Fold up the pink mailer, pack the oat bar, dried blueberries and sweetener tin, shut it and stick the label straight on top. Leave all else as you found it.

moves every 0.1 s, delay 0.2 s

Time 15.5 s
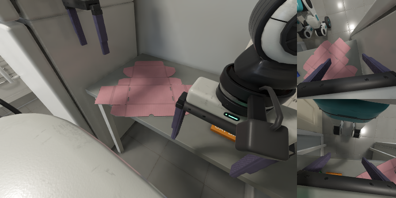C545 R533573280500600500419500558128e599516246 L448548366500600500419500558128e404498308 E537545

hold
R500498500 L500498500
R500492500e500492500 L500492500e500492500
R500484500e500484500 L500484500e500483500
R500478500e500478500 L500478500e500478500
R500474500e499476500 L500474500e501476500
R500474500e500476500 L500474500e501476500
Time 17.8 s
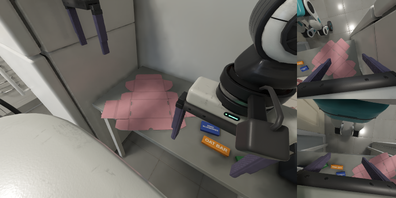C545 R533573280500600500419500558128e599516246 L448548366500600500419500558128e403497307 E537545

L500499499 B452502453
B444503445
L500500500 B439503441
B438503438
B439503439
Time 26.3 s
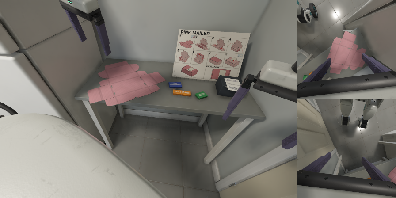C545 R572573296500600500419500558128e611513232 L445550376495594533416478550128e398496299 E537545

L508497511518503497500e486503484
L512496510519505495500e486505483
L518494509519509494500e485509483
L525490508520513493500e484513484
L534484509522518492500e484517487
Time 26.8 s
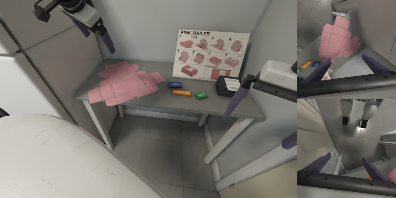C545 R572573296500600500419500558128e611513232 L451548383505577563419466548128e391499291 E537545

L541474511525524493500e484523492
L546462512530528496500e485528498
R500500500 L549451510536531500500e488532505
L549442506541531504500e492535511
L548437499546530507500e497536517
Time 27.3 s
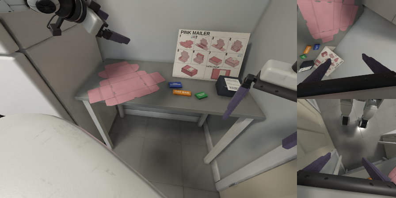C545 R572573296500600500419500558128e611513232 L473531389545536582441443557128e383512288 E537545

L548437489551528510500e502535522
L547440476556525511500e507535526
L548448463559523512500
L549458451562521512500
L548471441564519512500
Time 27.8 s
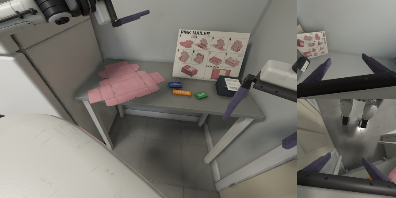C545 R572573296500600500419500558128e611513232 L500499380582480554478402497128e385529300 E537545

L547483432565518510500
L544501427564518509500e528508531
Re500498500 L539516426564519508500e529502529
Re500500499 L532531430563520507500e531496527
L525543436562522507500e532492524
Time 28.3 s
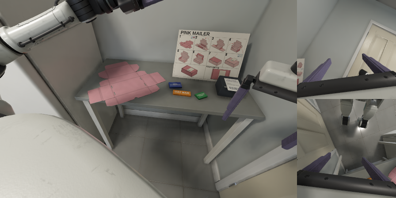C545 R572574296500600500419500558128e611513232 L525496343596475487478462410128e398537317 E537545

L517552446560523507500e533488522
L509558459557524507500e531482518
L502561473553525508500e530479515
L495559486549526509500e529477512
L488555498546526511500e528476509
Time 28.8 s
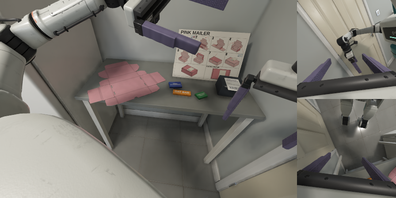C545 R572573296500600500419500558128e611512232 L534523318579530447439551439128e414529328 E537545

L483547509542524512500e524475505
L479539518538523513500e523476503
L476530525534522514500e521476501
L476521528530520515500e519476499
L476512528526517515500e517477497
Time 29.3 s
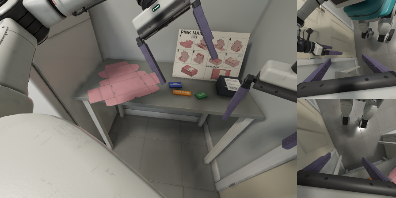C545 R572573296500600500419500558128e611512232 L524547323542582462415550517128e427517331 E537545

L477506527522514515500e514480496
L478501525518512514500e512482496
L481498522515510512500e510485496
L484495518512507510500e507488496
L487495514509505508500e506490497
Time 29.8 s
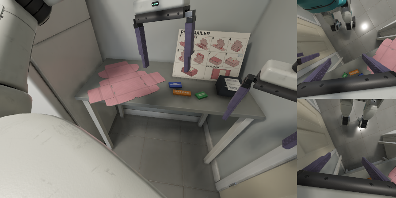C545 R572573296500600500419500558128e611512232 L511550337510599490416514552128e434506330 E537545

L491496510506504506500
L495498506504502504500
L498499502
hold
hold
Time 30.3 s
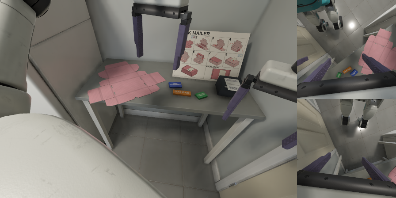C545 R572573296500600500419500558128e611513232 L507548342500600500419500558128e436503329 E537545

B501500501
B503500508
B507500523
L499501501 B512500540
R499500501 B517501554
B520501563
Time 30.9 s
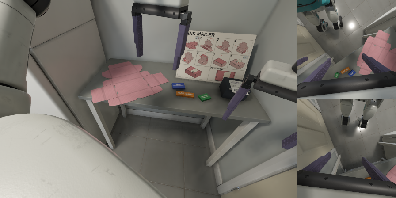C545 R572573296500600500419500558128e611513232 L507548342500600500418500558128e436503329 E537545

R499500501 L499500501 B520501566
B519501564
B517501556
B513501543
L501500499 B508501527
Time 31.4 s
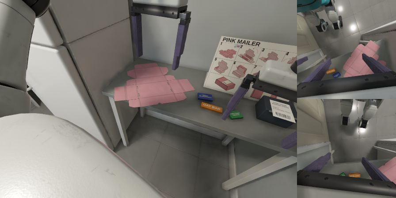C545 R572573296500600500419500558128e611512232 L507548342500600500418500558128e436503329 E537545

R501500499 B504500512
L502499498 B505500510
R501500499 L502500499 B512500520
L500501502 B521501536
L498502503 B529501550
